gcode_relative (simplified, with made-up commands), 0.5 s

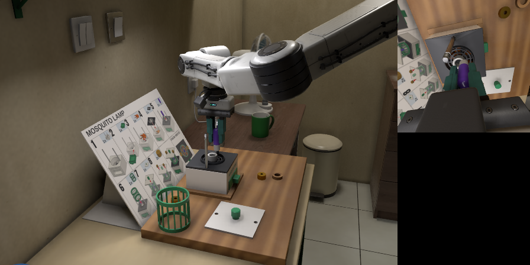R 751 -233 940, -1 0 -100, -91 40 1, 20. Base. Camera 857 765 1359, -5 -93 -37, -100 6 -3

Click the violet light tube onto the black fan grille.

G91 G1 X11.1 Y0.9 Z0.3 A0.0 B0.0 C0.0 S10.1
